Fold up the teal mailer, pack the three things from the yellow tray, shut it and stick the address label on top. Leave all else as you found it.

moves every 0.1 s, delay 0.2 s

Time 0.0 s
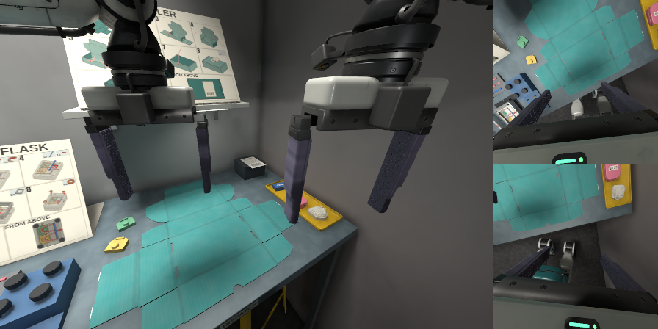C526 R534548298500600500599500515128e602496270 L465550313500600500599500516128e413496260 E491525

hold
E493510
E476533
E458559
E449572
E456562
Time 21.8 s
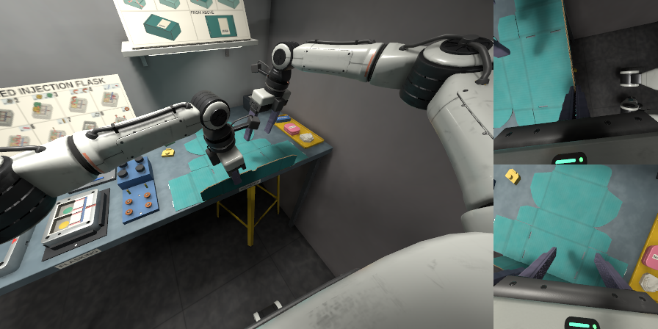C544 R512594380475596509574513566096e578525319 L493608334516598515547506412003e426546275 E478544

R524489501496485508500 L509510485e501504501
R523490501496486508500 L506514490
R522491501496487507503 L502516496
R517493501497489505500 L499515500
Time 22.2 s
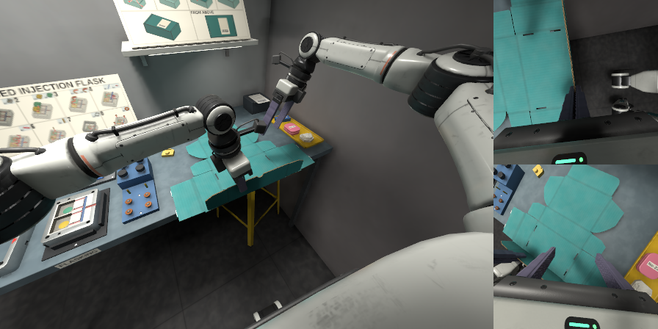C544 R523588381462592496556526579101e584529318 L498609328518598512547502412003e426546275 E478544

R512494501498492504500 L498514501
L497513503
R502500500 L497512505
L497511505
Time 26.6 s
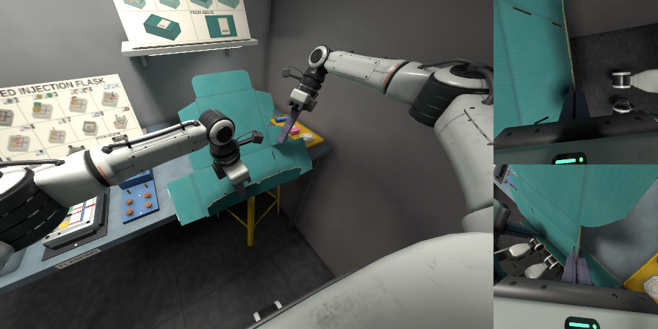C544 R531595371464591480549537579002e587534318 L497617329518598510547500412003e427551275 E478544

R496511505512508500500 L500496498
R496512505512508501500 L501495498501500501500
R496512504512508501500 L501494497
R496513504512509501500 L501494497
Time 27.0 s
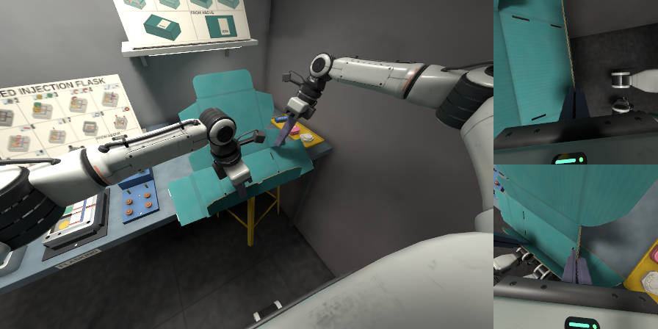C544 R530599372464593495556527578002e596533313 L498615328518598510547501412003e427550275 E478544

R496513503512509501500 L501494497
R496513502512509502500 L501494497500499501500
R497513502511508502500 L500494497
R497514501510508502500 L500494497
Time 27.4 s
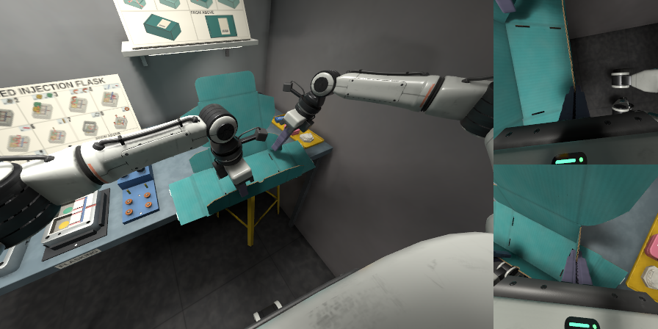C544 R528604373463592515566515574002e604534308 L498613327517598511547502412003e426548275 E478544

R498514501510509502500 L500495498500500500500
R498513500510508502500 L501495498
R499512500509507502500 L501495498
R499511500508507502500 L501495498
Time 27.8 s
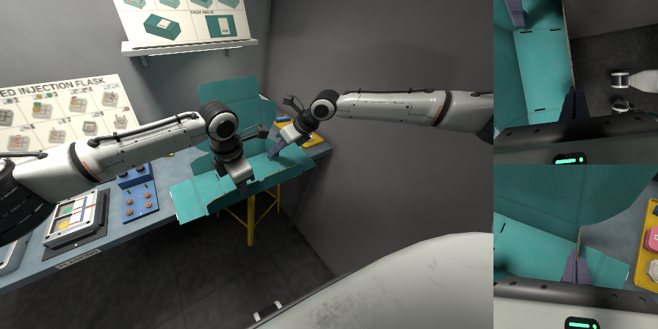C544 R526610373463586535575505565002e609536305 L499610326517598512547503412003e426547275 E478544

R500510500507506502500 L500496499500500500500
R500508500506505502500 L500496499
R501508501504503500500 L500497499500500500500
R501507502503502498500e495499504 L500499499500500500523
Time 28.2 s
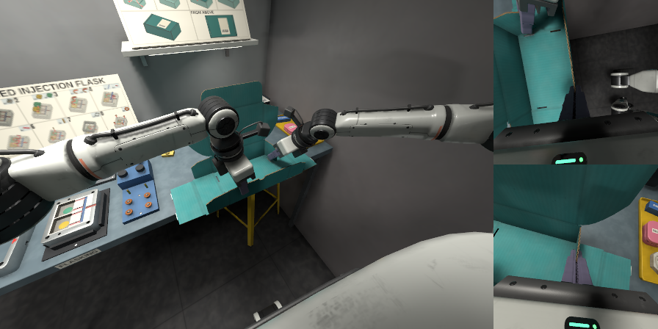C544 R525615372464580547581502559002e611539303 L499608326516598513547503412003e426546275 E478544

R501509502502501496500
R502511502502500495500 L500498499499500500533
R503512501 L499489499
R504511500499501495500e496501504 L496478500500500500526e497485499
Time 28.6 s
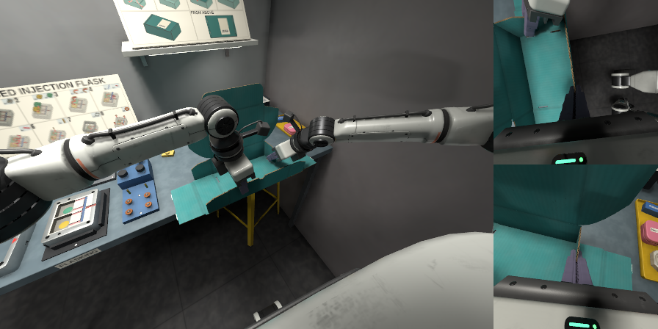C544 R524616372464578551582500557002e611539304 L499607326516598514548504412003e425546275 E478544

R504511500e493500506 L489473503501495499500
L483474507502490497508
L479485511503487496500
L478498514503484495508
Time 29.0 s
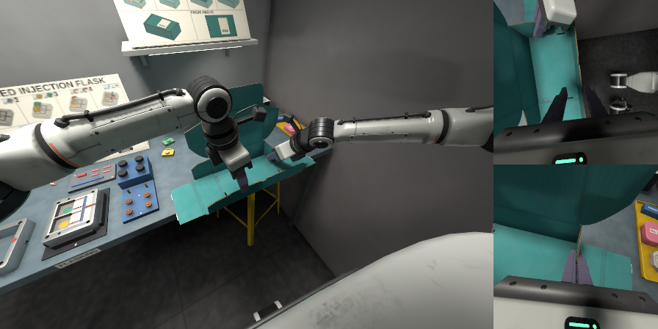C544 R524616373464577553582499557002e611539304 L495598326517597516552505415051e423541274 E478544

L479505515503483495500
L479507516504483495507
L479507516504483495500
L479507516504483495508
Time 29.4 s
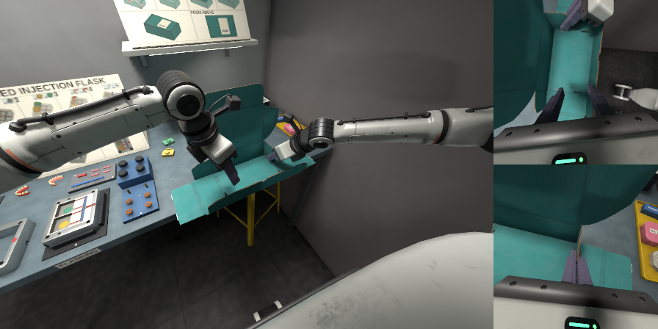C544 R524616373464577553582499557002e611539304 L486596332519595525571504430066e414541271 E478544

L479506516504483495500
L478506516504483495507
L478507516504483495500
L479507516504483495507
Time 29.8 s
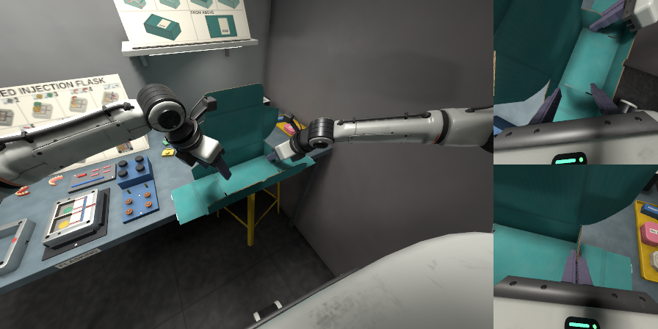C544 R524616373464577553582499557002e611539304 L477599338518592536587502451081e407544267 E478544

L480506515504484495500e490503493
L481506514504485496504
L484504512503488497500
L489504509502491498500
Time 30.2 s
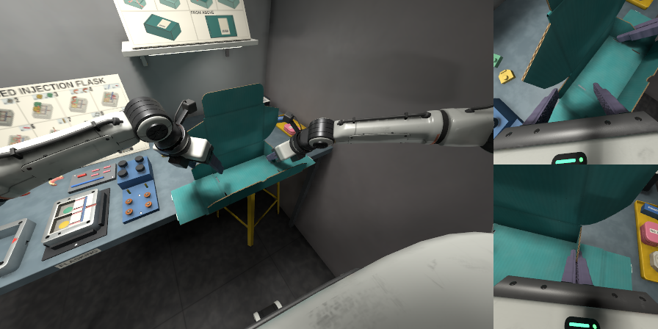C544 R524616373464577553582499557002e611539304 L469601344516588544596497472088e402547264 E478544

L494502505501495499500
L498501502
hold
L500501501500500500500
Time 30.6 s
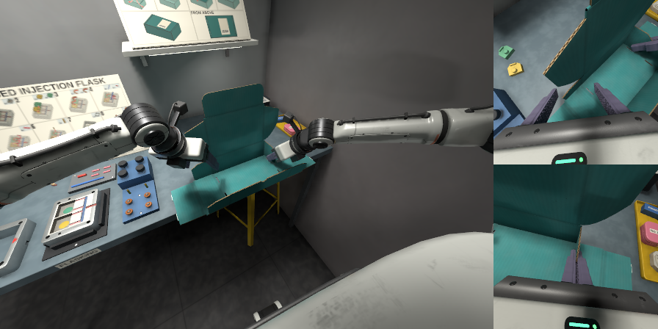C544 R524616373464577553582499557002e611539304 L464603347512586549599495485092e401548263 E478544

hold
L500503502
L501513507501500501500
L503522512502499501487
L503523506503499501500
L503517496502500501465
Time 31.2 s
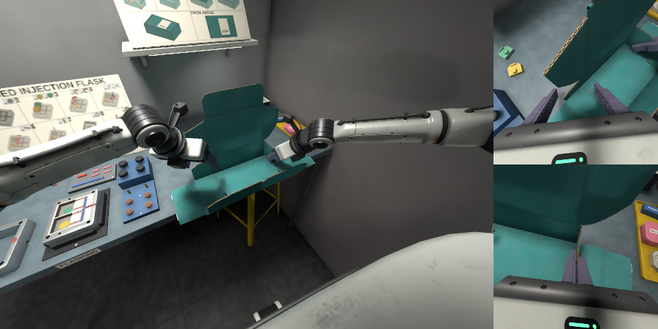C544 R524616373464577553582499557002e611539304 L463603348512586550599495485092e401550263 E478544

L507509484501500501500
L512502479501498500460
L516500484500493500475
L515501493499487501492e517498512
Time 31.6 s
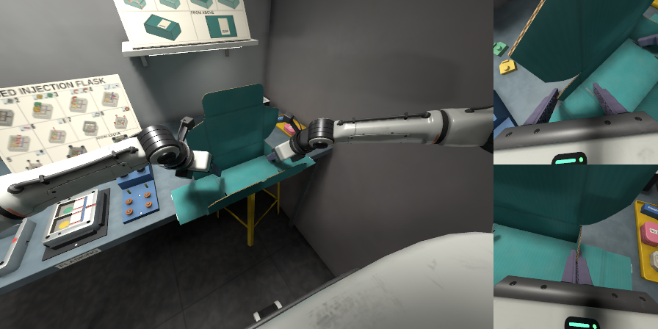C544 R524616373465577553582499557002e611539304 L465612347509584553599497486076e402554263 E478544

L513501498499483501500e524496516
L511500500499482501495
L510500502499482501500
L511501503500482500496
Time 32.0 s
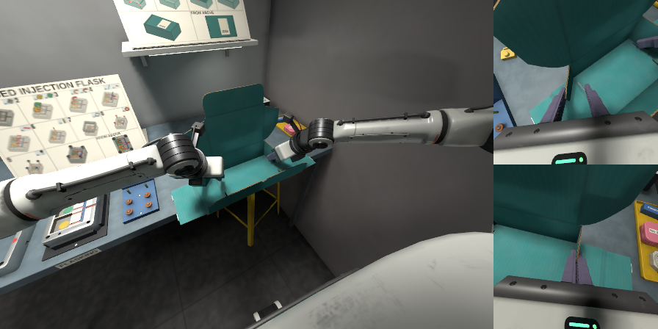C544 R524616373465577553582499557002e611539304 L471611342502584554600498500047e408553267 E478544

L510501505500482501500
L510501506499483501496
L510500506500484499500
L511500506502487496500
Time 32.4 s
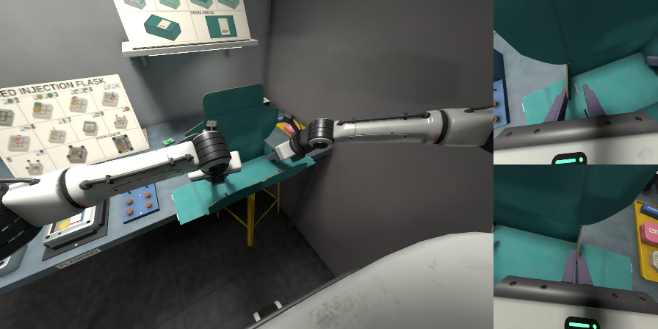C544 R524616373465577553582499557002e611539304 L476611343484585551595499531038e421554273 E478544

L514500508504493491500
L517499510505498486500e494505498
L515499514504500485500
L511498518502501487500
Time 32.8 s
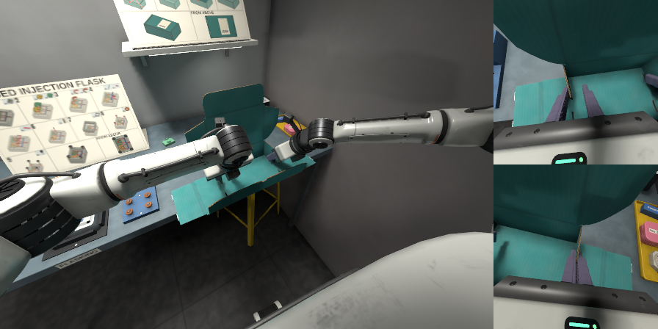C544 R524616373465577553582499557002e611539304 L481611346480585549587492548034e429555275 E478544

L506499522500502492500
L501500523
L499501516500500499500
hold
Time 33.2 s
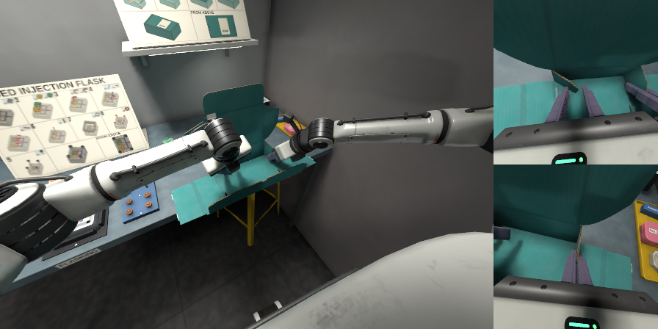C544 R524616373465577553582499557002e611539304 L486610353496585552585475547034e427557274 E478544

hold
hold
L500501487
L500502472498501500493
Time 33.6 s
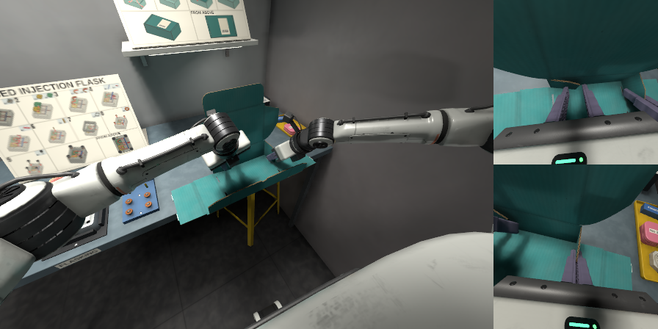C544 R524616373465577553582499557002e611539304 L486610357497585552584474547034e429557275 E478544

L497503464495501499500e482500495
L494504461491501499484
L488504459489502499500
L480503460487502498491
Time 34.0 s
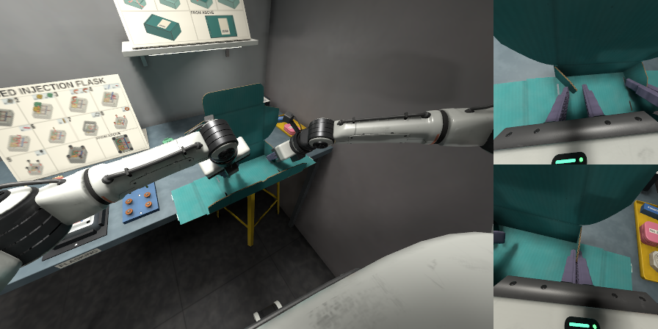C544 R524616373465577553582499557002e611539304 L485610347498587550585475547028e423558273 E478544

L469502463486502498500
L462502464486502499493
L466502461485502499500
L476503456484502498500e475499484
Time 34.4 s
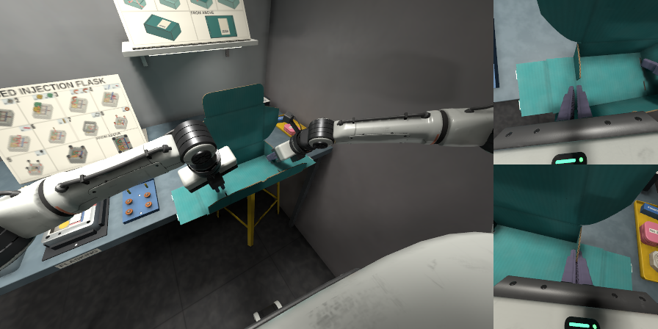C544 R524616373465577553582499557002e611539304 L477611329501594534586481548008e412559268 E478544

L493504452485502498500
L508505454486502499500
L522507471489501499500
L530508491493501499500
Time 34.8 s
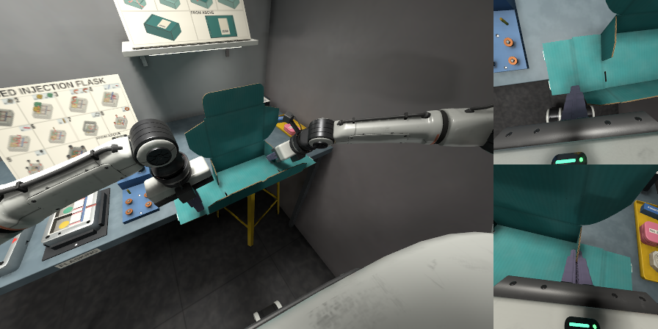C544 R524616373465577553582499557002e611539304 L466612313504598517586488549000e402559261 E478544

L522507509
L508505521
L496502528
L491499530501500498500
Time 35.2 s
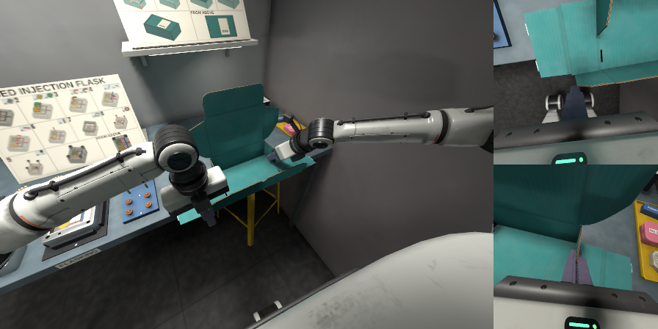C544 R524616373465577553582499557002e610539304 L477615305506600504587493548000e409562266 E478544

L495497532503500495500
L503495533504500493500
L510495533504500493500
L513496532504500494500
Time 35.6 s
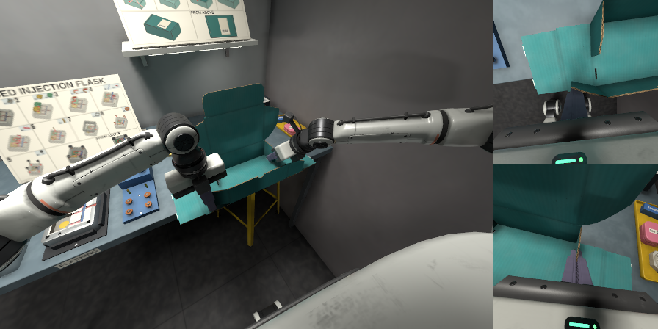C544 R524616373465577553582499557002e611539304 L475615315508600504587491548000e411561267 E478544

L515496530504500496500
L518498525503500497500
L525501513e519494509
L529504500e517497507
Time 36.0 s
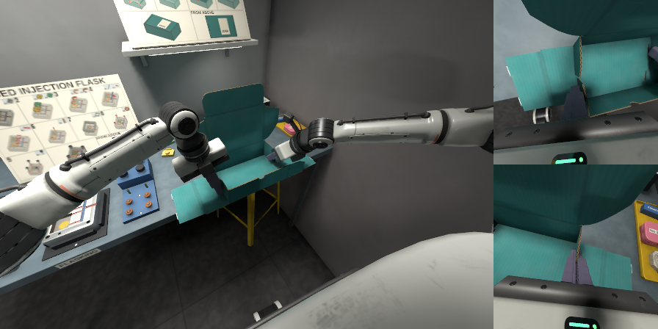C544 R524616373465577553582499557002e611539304 L480613330518598510586480547000e417560270 E478544

L527506490
L522507486
L512505491
hold
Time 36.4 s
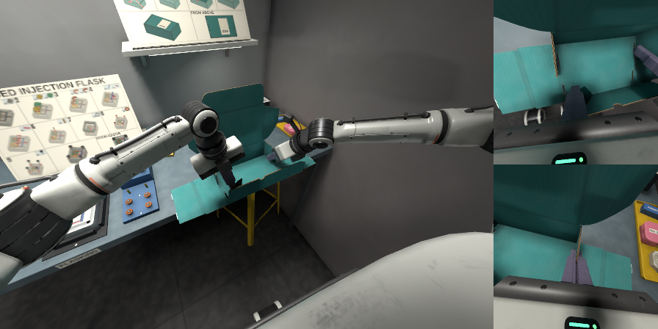C544 R524616373465577553582499557002e610539304 L491613332519597511585478547000e424559273 E478544

hold
hold
hold
L489498508
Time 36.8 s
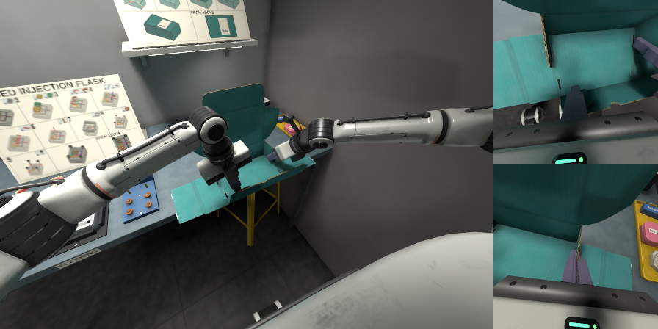C544 R524616373465577553582499557002e611539304 L494614329519597512585478547000e425560273 E478544

L477495515
L470494511502499503500
L469496503504499506500
L473496497508499509500
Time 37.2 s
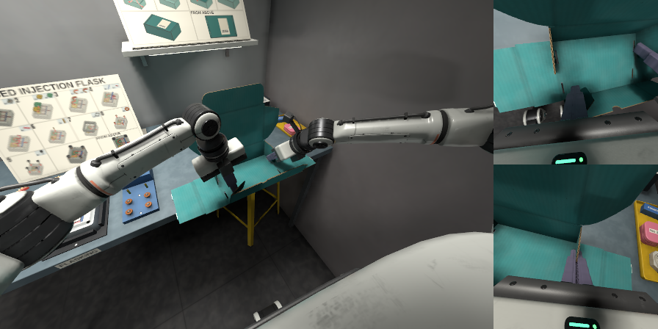C544 R524616373465577553582499557002e611539304 L491614331519597511585477547000e423559273 E478544

L478494494510498512510
L486487496511498513508
L492480500511498513514
L496476502511498513500
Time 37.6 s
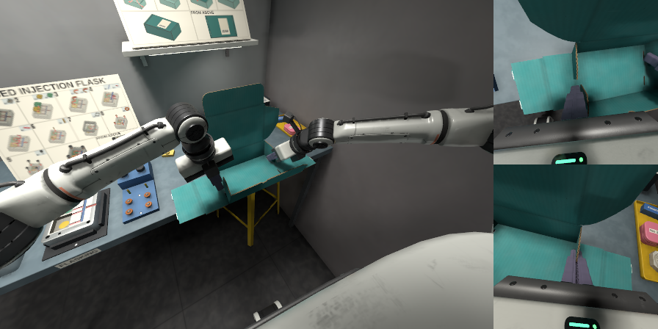C544 R524616373465577553582499557002e611539304 L478611331507597523587483547000e415557270 E478544

L499475503511498513519e513478508
L504478506510498513500e518478509
L508484508510498512522
L509490509508499510500
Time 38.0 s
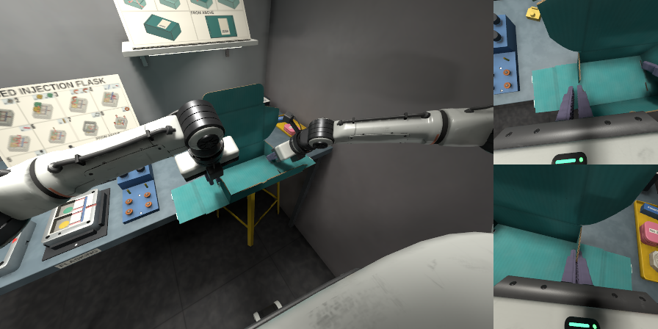C544 R524616373465577553582499557002e611539304 L476601331487591539588492547021e418549272 E478544

L508494508506499507500
L505498505503500504500
hold
L500501501500500500500
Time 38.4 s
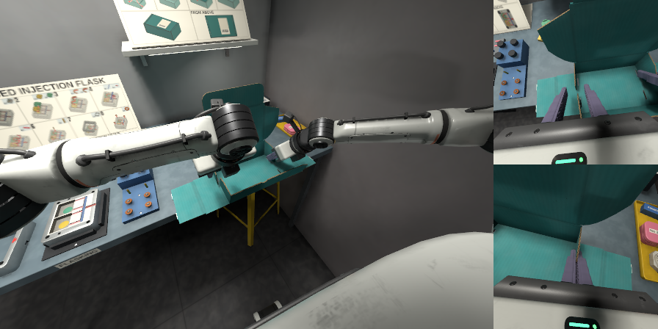C544 R524616373465577553582499557002e611539304 L479595335473582550587499548043e427544276 E478544

hold
L500503501500500500497
L499510503
L498519506502500501500
L496524507503500502500
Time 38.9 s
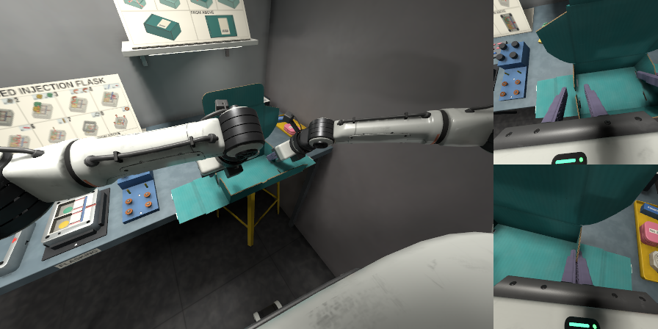C544 R524616373465577553582499557002e611539304 L480595335472581551588500548043e428544276 E478544

L497525507503501502497
L497523506502501501500
L497519505502500501497
L498511503
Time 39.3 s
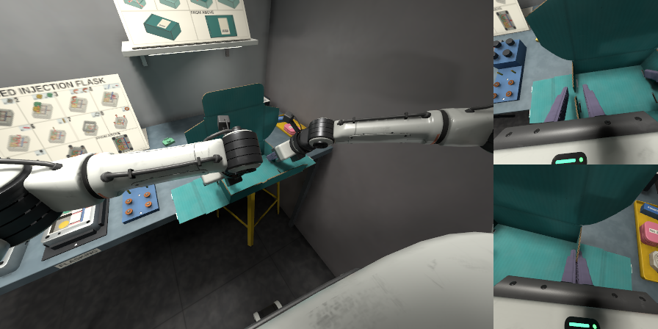C544 R524616373465577553582499557002e611539304 L478604337470579554588501548037e428549276 E478544

L500504502501501500497
hold
L500500500499500500497
Le502496501
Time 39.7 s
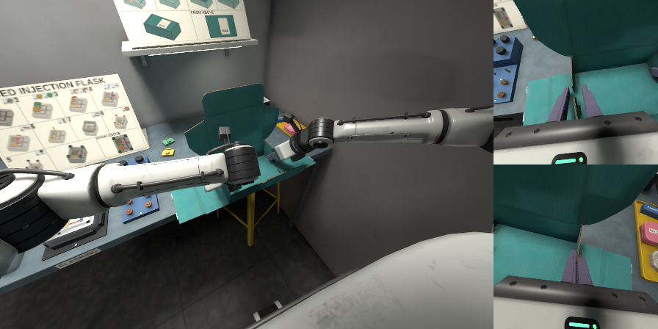C544 R524616373465577553582499557002e611539304 L478609338469577555588500548031e428552275 E478544

L500500501500500500497
hold
L500501501500500500497
hold
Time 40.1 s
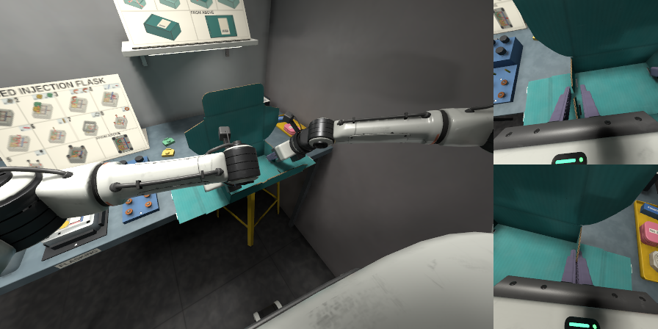C544 R524616373465577553582499557002e611539304 L478609338470577555588500547025e428551275 E478544

L500501501500500500497
hold
L500501501500500500497
hold
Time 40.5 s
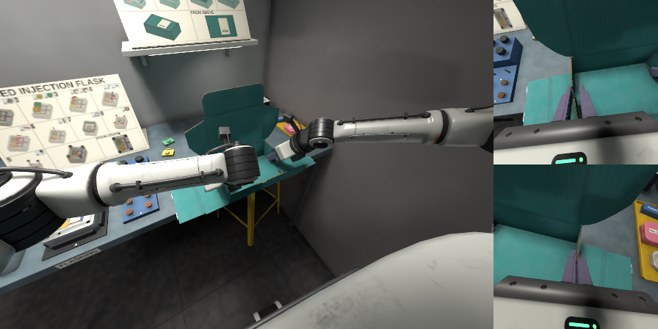C544 R524616373465577553582499557002e611539304 L478609338470577556588500547019e428551275 E478544

L500501501499500500497
hold
L500501501500500500497
hold
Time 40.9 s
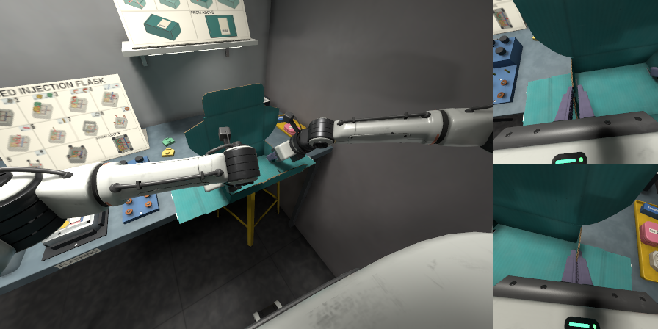C544 R524616373465577553582499557002e611539304 L478609338470578555588500547013e428551275 E478544

L500501500500500500497
hold
L500501501500500500497
hold
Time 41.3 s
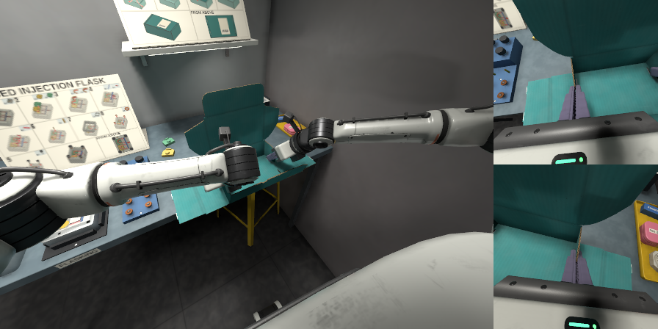C544 R524616373465577553582499557002e611539304 L478609338470577556588500547003e428551275 E478544

hold
L500504501496500498506
L500508501493500496500
L499513502489500494500
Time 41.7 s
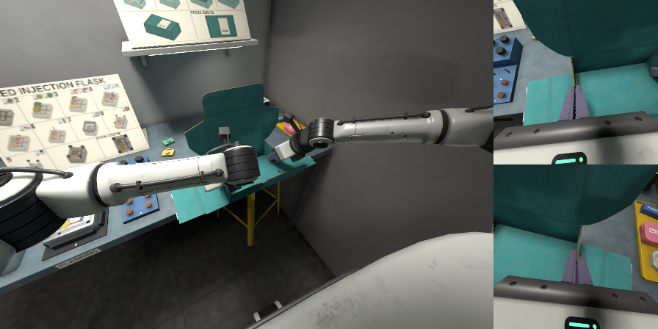C544 R524616373465577553582499557002e611539304 L478609338470577556588500548003e428551275 E478544

L498518502486500493506
L497521503486500493500
L498521503488500493500
L499521502491500495500
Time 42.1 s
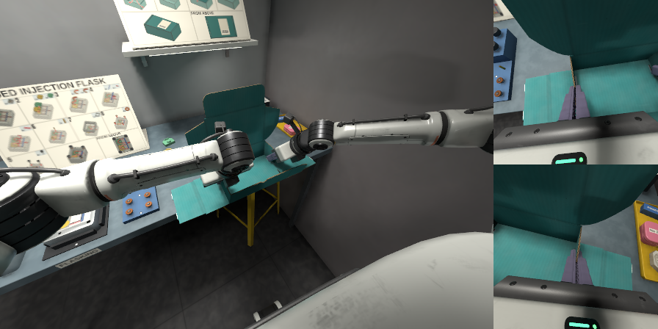C544 R524616373464577553582499557002e611540304 L478611339475586545588500548003e427552275 E478544

L499521502
L499521501497500499500
L500520500
L500519500
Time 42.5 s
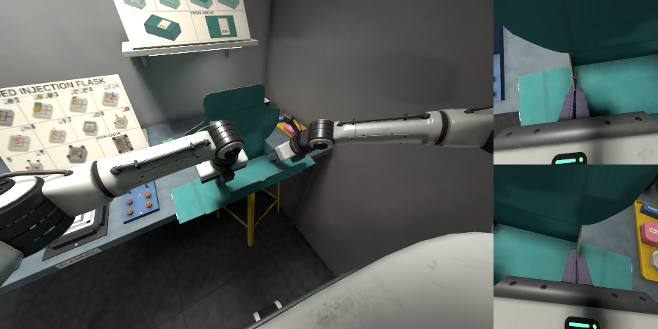C544 R524616373464577553582499557002e611540304 L477616339481592534588500548003e427555275 E478544

hold
hold
L500514500499501500510e498501499
L500508501499501500519
L500503501
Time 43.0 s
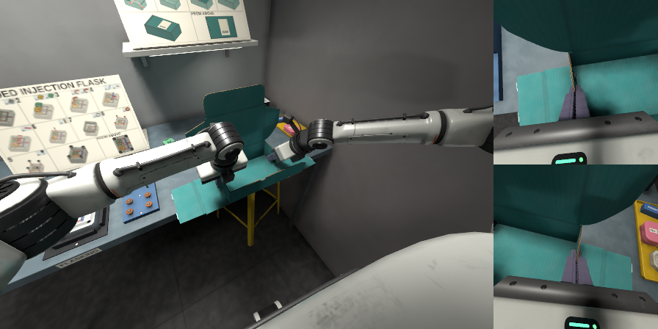C544 R524616373465577553582499557002e610540305 L477617340481592534588500548003e428555275 E478544

L500499501499500500520
L500495501503500502500
L501490500509500504500
L501488499513500506500
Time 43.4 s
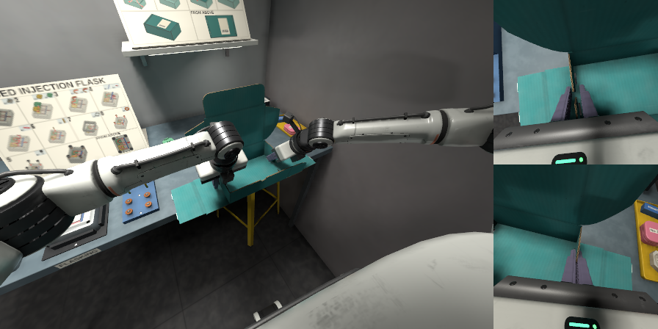C544 R524616373465577553582499557002e611539304 L477617339481592534588501547021e428554275 E478544

L501487498514500507503
L501489499511500507500
L501493499508500505500
L500496500
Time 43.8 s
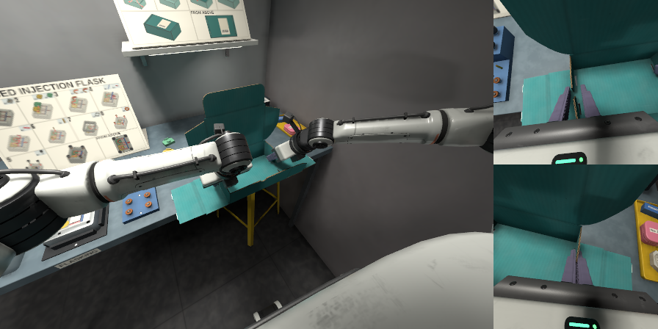C544 R524616373465577553582499557002e610539304 L478611339474583549588500547026e427552275 E478544

hold
L499501501500499500500
hold
hold
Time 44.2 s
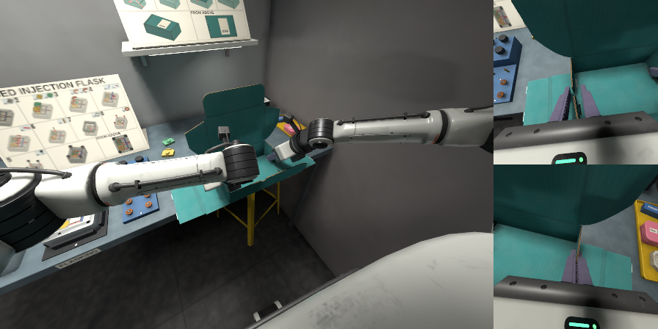C544 R524616373465577553582499557002e610539304 L478609338471578555588500547026e428551275 E478544

L500501501500500500492
hold
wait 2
L500501501500500500492
hold
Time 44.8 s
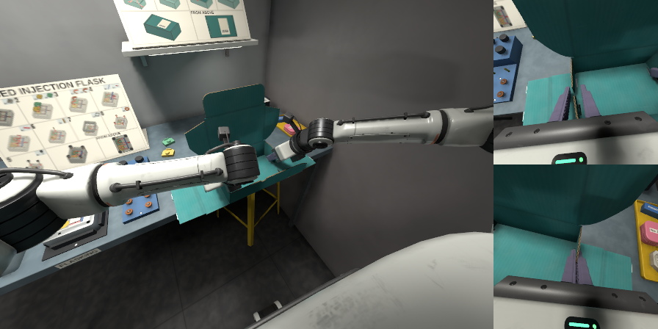C544 R524616373465577553582499557002e610539304 L478609338470578555588500548021e428551275 E478544

L500501501500500500495
hold
L500501501499500500497
hold
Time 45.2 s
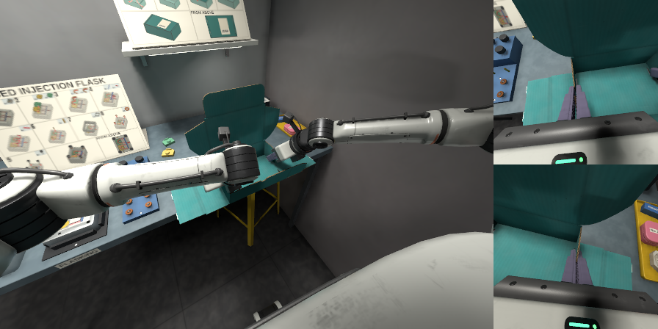C544 R524616373465577553582499557002e610539304 L478609338470578555588500548005e428551275 E478544

hold
hold
L500505501496500498500
L499510502491500495500
L499516502486500493500
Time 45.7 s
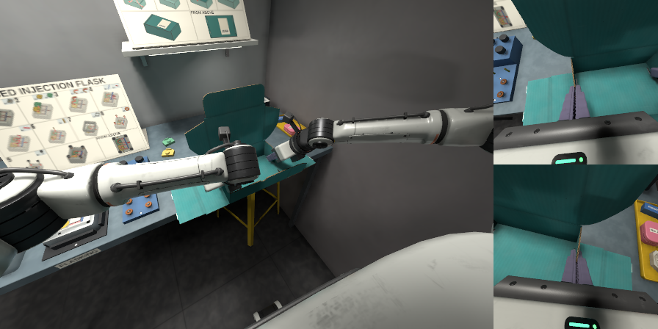C544 R524616373465577553582499557002e610539304 L478609338470578555588500548003e428551275 E478544

L498522502484500491500e498506499
L498525503485500492500
L497528504487500493500
L497532503
